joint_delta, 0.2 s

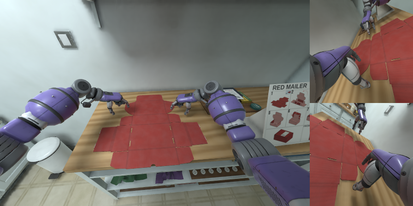R joints 66 24 -14 68 69 -82 -59, 602 -183 49, 8 15 -99, 41 90 17, 50, tips 15 3 125, 15 92 126, 7 43 75, -10 40 66. L joints 83 39 -56 67 99 -61 -53, 613 162 71, 7 -15 -99, -42 89 -17, 52, tips 15 -1 125, 15 -93 125, 6 -44 74, -10 -40 66. Torso joints 453. Base. Head -4 40. Camera 162 -6 488, 76 -5 -64, -7 -100 0

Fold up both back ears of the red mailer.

R500500500500500500500497t500502498i500498498m500500499r500500501 L493503500506499505501494t500496497i500506497m500500500r500500500 B500500500
